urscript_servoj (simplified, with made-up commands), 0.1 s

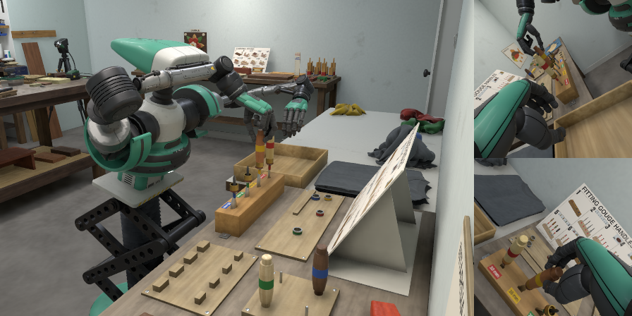R joints 149 39 -97 121 94 -72 65, 450 -12 213, 4 1 -100, 94 34 4, 16, tips 15 31 124, 24 61 126, 4 62 125, -10 43 56, -22 42 51. L joints 71 91 -42 106 147 -80 -68, 427 291 150, 3 -34 -94, -8 94 -34, 34, tips 15 -22 125, 21 -71 125, 4 -71 126, -12 -72 122, -27 -74 109. Torso joints 136. Base. Camera 901 -1038 524, -43 84 -32, 89 45 0
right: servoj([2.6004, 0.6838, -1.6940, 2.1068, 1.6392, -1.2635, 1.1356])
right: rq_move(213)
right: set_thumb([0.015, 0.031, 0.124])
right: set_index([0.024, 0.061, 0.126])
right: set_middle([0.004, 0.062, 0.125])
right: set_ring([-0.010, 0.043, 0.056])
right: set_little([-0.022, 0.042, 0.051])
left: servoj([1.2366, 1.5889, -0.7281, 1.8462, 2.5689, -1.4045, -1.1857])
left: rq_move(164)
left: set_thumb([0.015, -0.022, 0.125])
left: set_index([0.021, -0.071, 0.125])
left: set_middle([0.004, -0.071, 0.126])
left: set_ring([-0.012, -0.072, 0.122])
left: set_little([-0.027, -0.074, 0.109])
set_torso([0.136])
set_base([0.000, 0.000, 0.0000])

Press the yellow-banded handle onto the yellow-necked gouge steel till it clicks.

right: servoj([2.5921, 0.6844, -1.6998, 2.1214, 1.6247, -1.2567, 1.1500])
right: rq_move(251)
right: set_thumb([0.016, 0.040, 0.122])
right: set_index([0.023, 0.057, 0.124])
right: set_middle([0.005, 0.058, 0.124])
right: set_little([-0.021, 0.041, 0.052])
left: set_index([0.021, -0.072, 0.125])
left: set_little([-0.027, -0.075, 0.109])
set_base([0.000, 0.000, -0.0001])
